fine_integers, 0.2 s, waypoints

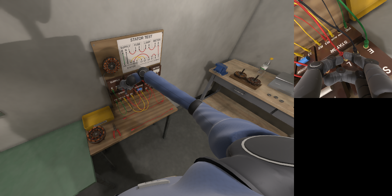R 923 -82 288, 66 22 -72, 21 86 46, 0, tips 0 -10 173, 15 9 174, -15 -25 120. Base. Head -20 45. Camera 134 -33 930, 66 -23 -72, -34 -94 0
92300,-8183,28779,4776,23820,4885,0,0,-1023,17296,1517,948,17415,-1517,-2506,11958,0,0,0,-3424,7920

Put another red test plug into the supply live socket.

93069,-8073,28886,4783,23798,4903,0,0,838,16149,1517,-956,16441,-1517,-2530,12001,1,-3,2,-3419,7919
